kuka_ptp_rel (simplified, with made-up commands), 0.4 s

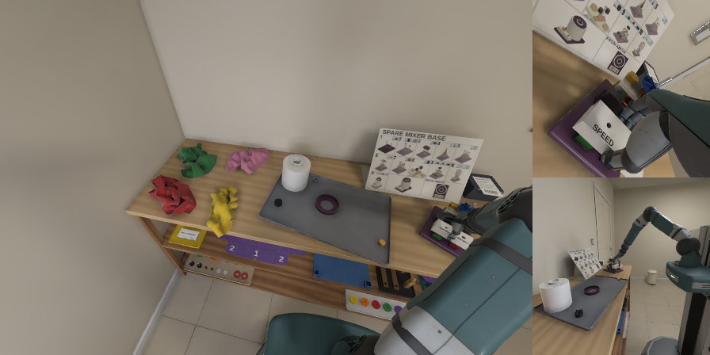R joints 41 44 94 3 -9, 553 -417 82, -3 -10 -99, 83 -55 3, 40, tips 15 19 124, 24 74 125, 6 74 125. Torso joints 686. Base. Camera 19 190 780, 69 15 -71, 21 -98 0

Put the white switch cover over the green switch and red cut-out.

PTP_REL {A1 0.00, A2 1.05, A3 -0.13, A4 -0.92, A5 0.00}
GRIP(25.3)
